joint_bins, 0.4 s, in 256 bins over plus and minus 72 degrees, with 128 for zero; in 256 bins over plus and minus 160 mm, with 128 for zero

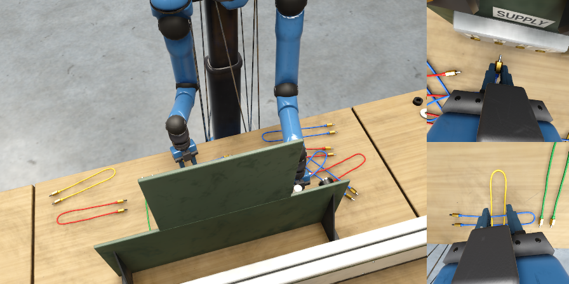R joints 18 -13 130 9 -101 -25, 392 -280 133, 30 6 -95, 18 -98 0, 37. L joints -14 16 84 -5 -80 14, 600 103 69, 35 0 -94, 0 -100 0, 16. Torso joints 833. Base. Camera 1215 -311 1473, -56 10 -82, 24 97 -6

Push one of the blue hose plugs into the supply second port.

128 128 128 128 128 128 102 130 131 124 129 129 126 0 128 128 128 128
